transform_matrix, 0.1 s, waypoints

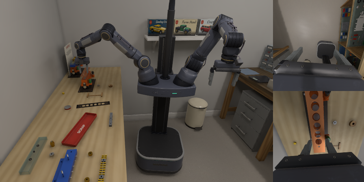R 10 -701 167, 1 0 -100, -17 99 0, 47. L 495 237 321, 0 0 -100, 0 -100 0, 110. Base. Camera 1326 -164 697, -88 -6 -47, -7 100 1
right matrix: -0.985 -0.169 0.014 0.010 -0.169 0.986 0.005 -0.701 -0.015 0.002 -1.000 0.167; gripper: 0.047
left matrix: 1.000 0.000 -0.001 0.495 0.000 -1.000 0.001 0.237 -0.001 -0.001 -1.000 0.321; gripper: 0.110
base: 0.000 0.000 0.000

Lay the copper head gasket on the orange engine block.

right matrix: -0.985 -0.169 0.016 0.032 -0.169 0.986 0.005 -0.696 -0.017 0.002 -1.000 0.167; gripper: 0.038
left matrix: 1.000 0.000 -0.001 0.495 0.000 -1.000 0.000 0.237 -0.001 0.000 -1.000 0.321
